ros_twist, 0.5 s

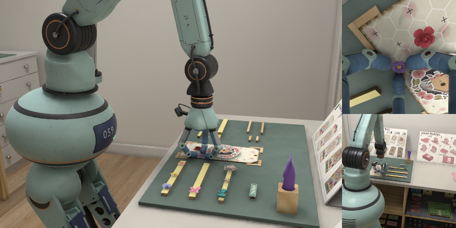R 386 -33 14, 0 0 -100, 86 50 0, 23, tips 0 -19 132, 17 9 132, -18 10 133. Base. Camera 588 -985 446, -28 91 -30, 96 28 -2

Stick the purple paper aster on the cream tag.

twist: {linear: {x: -0.001, y: 0.000, z: 0.014}, angular: {x: 0.00, y: 0.00, z: 0.00}}
gripper: {position: 0.024}
thumb: {thumb_x: 0.000, thumb_y: 0.000, thumb_z: 0.000}
index: {index_x: -0.001, index_y: 0.002, index_z: 0.000}
middle: {middle_x: 0.000, middle_y: 0.000, middle_z: 0.000}
cmd_vel: {linear: {x: 0.000, y: 0.000}, angular: {z: 0.000}}
